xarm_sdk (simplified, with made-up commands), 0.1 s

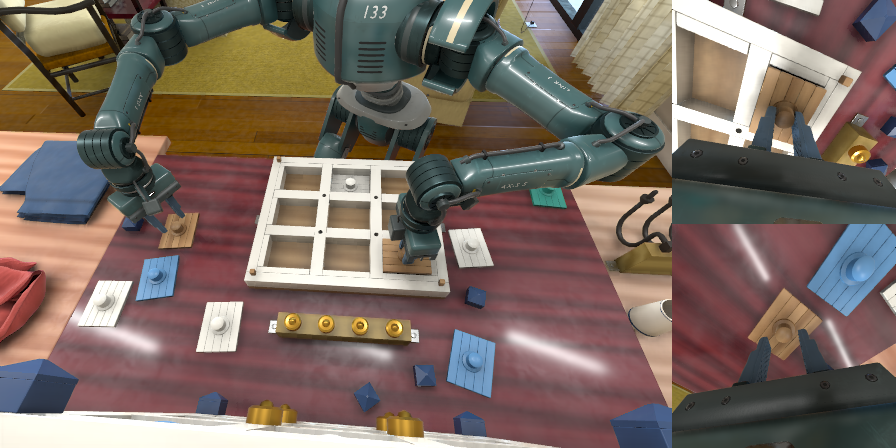R 599 -156 50, 0 0 -100, 100 -3 0, 38. L 393 316 68, -1 0 -100, 78 62 0, 23. Base. Camera 691 362 599, -44 -32 -84, -56 83 -2
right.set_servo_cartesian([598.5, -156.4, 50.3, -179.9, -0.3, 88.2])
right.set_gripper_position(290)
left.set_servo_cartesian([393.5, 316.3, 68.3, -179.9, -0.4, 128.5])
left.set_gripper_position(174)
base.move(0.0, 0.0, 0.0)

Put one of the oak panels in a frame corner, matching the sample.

right.set_servo_cartesian([598.5, -156.4, 45.3, -179.9, -0.3, 88.2])
left.set_servo_cartesian([394.2, 315.5, 63.3, -179.8, -0.6, 128.5])
left.set_gripper_position(1)
